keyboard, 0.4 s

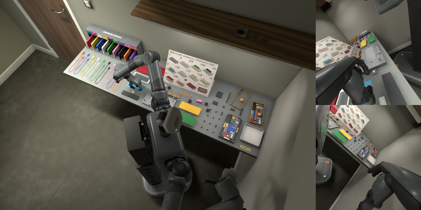R 235 1124 159, 1 97 -24, 50 21 84, 96, tips 17 -13 122, 29 106 123, 6 107 125, -18 107 121. L -285 1446 930, 3 99 -12, -96 6 26, 17, tips 17 -23 108, 26 -70 109, 6 -44 75, -13 -40 66. Base. Camera 2304, -7 88 47, 100 8 0

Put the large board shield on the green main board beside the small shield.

L> a34 f31 w6 i5 e1 j1
